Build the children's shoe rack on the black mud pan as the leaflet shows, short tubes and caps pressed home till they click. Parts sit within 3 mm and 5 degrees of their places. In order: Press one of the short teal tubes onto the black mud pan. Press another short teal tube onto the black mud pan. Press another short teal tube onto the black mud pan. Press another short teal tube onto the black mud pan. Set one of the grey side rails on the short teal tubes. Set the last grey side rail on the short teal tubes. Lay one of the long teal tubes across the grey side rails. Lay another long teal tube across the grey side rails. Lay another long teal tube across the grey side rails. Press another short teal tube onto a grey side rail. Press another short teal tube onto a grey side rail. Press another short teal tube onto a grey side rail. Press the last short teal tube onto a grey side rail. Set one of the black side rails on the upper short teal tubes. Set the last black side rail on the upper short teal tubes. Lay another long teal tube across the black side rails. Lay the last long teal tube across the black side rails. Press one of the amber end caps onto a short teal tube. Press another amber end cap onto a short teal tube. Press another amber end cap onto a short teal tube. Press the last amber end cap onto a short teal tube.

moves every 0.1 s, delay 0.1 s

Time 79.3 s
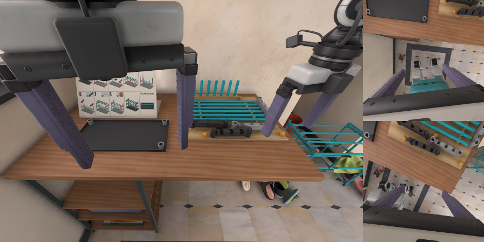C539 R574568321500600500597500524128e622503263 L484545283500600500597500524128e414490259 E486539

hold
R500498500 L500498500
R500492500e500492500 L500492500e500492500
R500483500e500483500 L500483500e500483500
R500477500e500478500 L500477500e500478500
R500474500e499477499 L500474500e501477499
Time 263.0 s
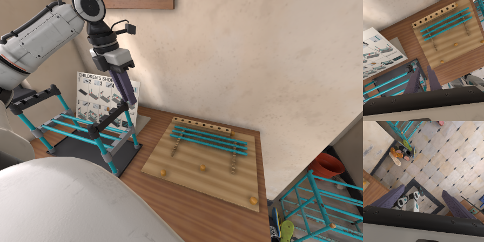C540 R617581202500600500525500403128e595519130 L458570358511599507578496437025e395537316 E540540

L537515510498518499500
L536515509497517499500e525495519
L535516509497517499500
L534517510498518500500
L533520509498518500500
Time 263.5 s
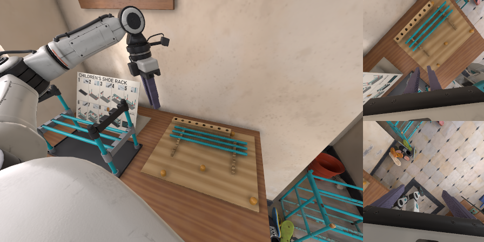C540 R617581202500600500525500403128e595519130 L478579363512599496552490415025e409535327 E540540

L533521509498518500500
L532522509498518501500
L531524509498517501500
L529527508498517501500
L527529508498518501500e535506508
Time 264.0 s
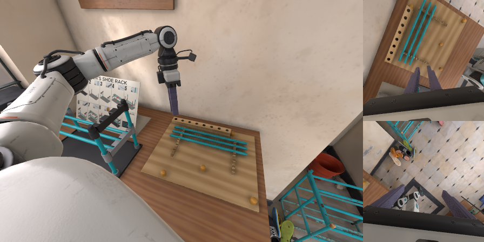C540 R617581202500600500525500403128e595519130 L496591368508599487520486403025e428537336 E540540

L526531508499518501500e536506507
L525535508499517501500e537511505
L522540507499517502500e536514502
L518543506499517502500e535515500
L513542505499515501500
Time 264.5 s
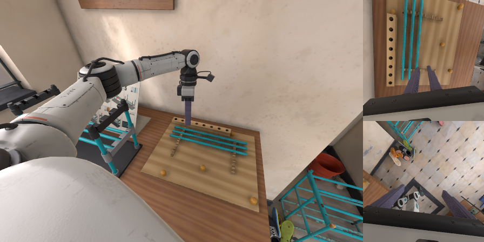C540 R617581202500600500525500403128e595519130 L510609372500598481487481403025e449543340 E540540

L508538503499511501500
L504532502500508501500
L502525501501506501500
L500516501501504500500
hold
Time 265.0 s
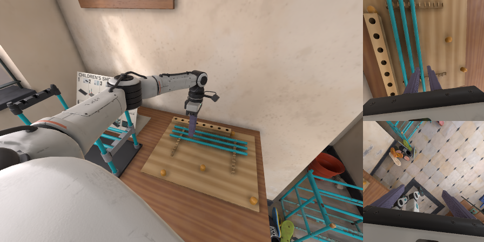C540 R617580202500600500525500403128e595519130 L514628373493598480468479408025e462551338 E540540

L500501500500500500500
hold
L500500500
hold
L500505500
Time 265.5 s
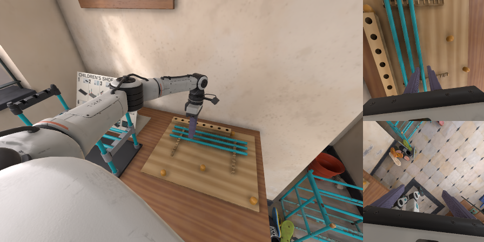C540 R617581202500600500525500403128e595519130 L514630373493598480467479408025e463551338 E540540

L500514499
L500519499
L500517500
L500514500
L501511501
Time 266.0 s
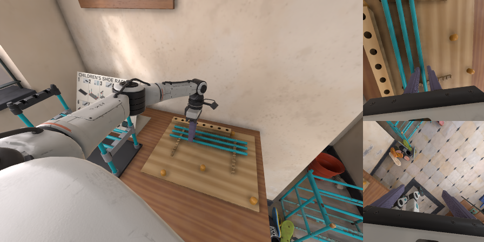C540 R617581202500600500525500403128e595519130 L514637373493598480467479408025e464555337 E540540

L500507500
L500503500
hold
L500500500
L500500500500500500475
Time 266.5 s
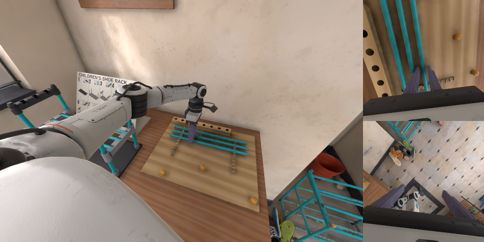C540 R617581202500600500525500403128e595519130 L514640373493598480467479408025e465556336 E540540

L500500500
hold
hold
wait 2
L500494500
L500484500
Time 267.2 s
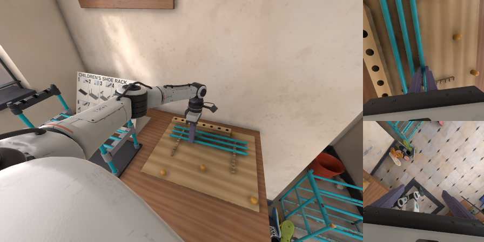C540 R617581202500600500525500403128e595519130 L514640373493598480467479408013e465556337 E540540

L499472500501500499500e489483506
L497463501
L493457502501500499500
L487453503502500499500
L480452504503500499500
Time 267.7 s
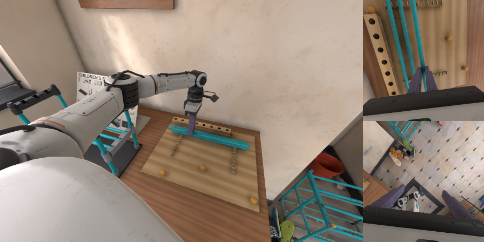C540 R617581202500600500525500403128e595519130 L513624373494598483467481408013e458548339 E540540

L473454506504500499500
L467458508504500498500
L463463509504500498500
L458469510504500498500e460486492
L455473511505500498500
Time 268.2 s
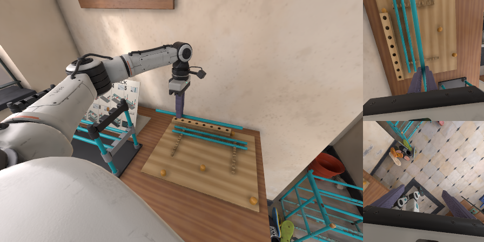C540 R617581202500600500525500403128e595519130 L497600377497600491466491406013e439539339 E540540

L453477511505500498500
L452479510505500499500
L451481510505500499500
L450481509506500498500
L450481507506500498500
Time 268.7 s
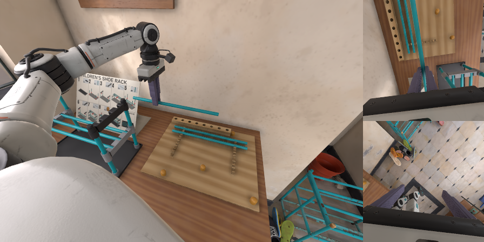C540 R617580202500600500525500403128e595519130 L471587383501600501466501406013e417535332 E540540

L450481505505500498500
L450481504505500498500
L450481503506500498500
L450481501506499499500
L450481500505499499500
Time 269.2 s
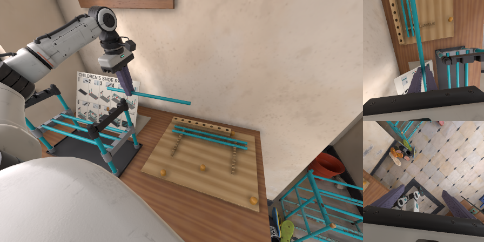C540 R617580202500600500525500403128e595519130 L443577387505599513466514407013e400537320 E540540

L450481499505500498500
L450481498506500498500
L450481496506500498500
L451481495506500498500
L450482495506499499500
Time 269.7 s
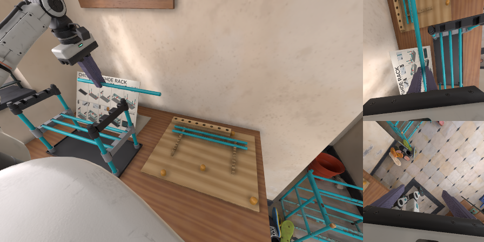C540 R617580202500600500525500403128e595519130 L416566386509597523467525409013e389539309 E540540

L449484494506499499500e492507487
Re499496500 L450491494506500498500e492509487
L451500494506500498500e491509484
L459511495505499499500e490509480
L471522496504499499500e490510480
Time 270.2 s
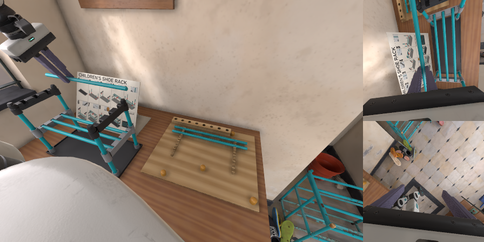C540 R617581202500600500525500403128e595519130 L388560383513593534468537413013e383543300 E540540

L484526498e493512482
L493524499501500500500
L498516500
hold
hold
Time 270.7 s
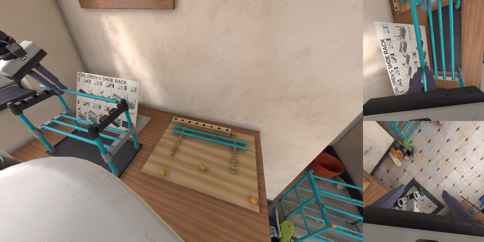C540 R617581202500600500525500403128e595519130 L379572382513592538469540414013e380548292 E540540

hold
L501506499500500499500
L501511499
L501512499
L501511500
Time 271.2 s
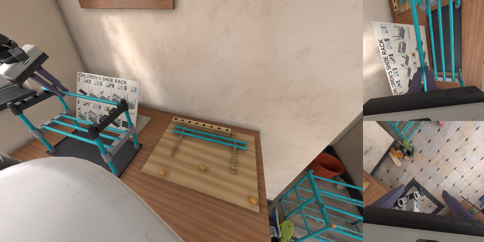C540 R617581202500600500525500403128e595519130 L379575382514591538469540414013e379549291 E540540

L500511500
L500510500
L500505500
L500502499500500500500
hold
